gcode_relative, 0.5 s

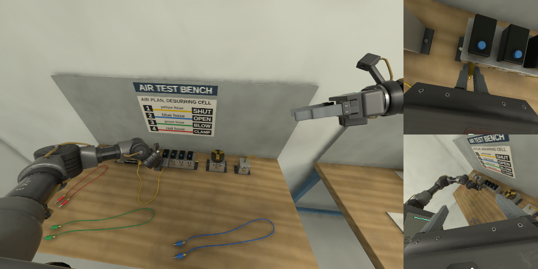R 457 -203 546, 21 88 -44, 82 -40 -41, 110. L 603 287 53, 46 1 -89, 1 -100 -1, 13. Base. Camera 136 9 736, 75 8 -66, 11 -99 0

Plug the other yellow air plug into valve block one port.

T2 G91 G1 X1.4 Y-0.1 Z-1.0 A0.0 B-0.1 C-0.4 S26.5
M100 (base) -0.5 0.0 0.1
